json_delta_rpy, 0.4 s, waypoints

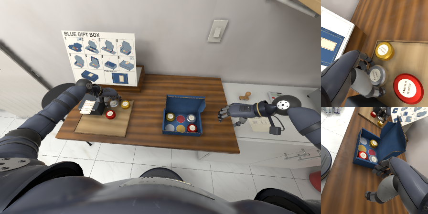R 421 -296 997, 0 0 -100, 30 95 0, 52, tips 15 13 125, 21 80 126, 4 81 126, -13 81 122, -28 83 109. L 532 361 895, -9 8 -99, -73 67 13, 46, tips 16 -5 125, 15 -88 125, 6 -44 74, -10 -40 66, -21 -39 60. Base. Head 7 57. Camera 120 8 1545, 54 6 -84, 11 -99 0

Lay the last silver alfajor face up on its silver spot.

{"right": {"position": {"x": -0.2, "y": -0.3, "z": -0.1}, "grip": 0.55, "thumb": {"thumb_x": 0.0, "thumb_y": -0.2, "thumb_z": 0.0}, "index": {"index_x": 0.1, "index_y": 0.7, "index_z": 0.0}, "middle": {"middle_x": 0.0, "middle_y": -0.1, "middle_z": 0.0}, "ring": {"ring_x": 0.0, "ring_y": 0.3, "ring_z": 0.0}}, "left": {"position": {"x": 0.0, "y": 0.2, "z": -1.8}, "rotation": {"roll": 0.1, "pitch": -0.1, "yaw": 0.0}, "grip": 0.31, "thumb": {"thumb_x": -1.0, "thumb_y": -11.0, "thumb_z": 0.0}, "index": {"index_x": 0.0, "index_y": 12.0, "index_z": 0.0}, "middle": {"middle_x": 0.0, "middle_y": 0.0, "middle_z": 0.1}, "ring": {"ring_x": 0.0, "ring_y": 0.0, "ring_z": 0.1}, "little": {"little_x": 0.7, "little_y": 0.1, "little_z": -0.6}}, "head": {"pan": -0.1, "tilt": -0.1}}
